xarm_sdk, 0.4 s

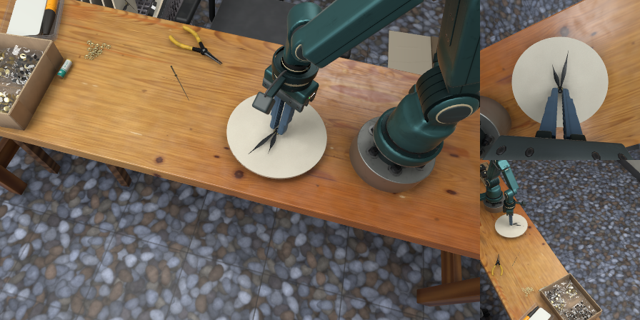R 224 12 765, 1 1 -100, 89 -46 0, 8. Camera 229 371 1293, 8 -45 -89, -97 -25 4
arm.set_servo_cartesian([224.4, 11.7, 764.7, 179.9, -0.4, 62.3])
arm.set_gripper_position(84)

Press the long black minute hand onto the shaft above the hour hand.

arm.set_servo_cartesian([224.8, 11.1, 765.9, 179.9, -4.9, 62.0])
arm.set_gripper_position(115)
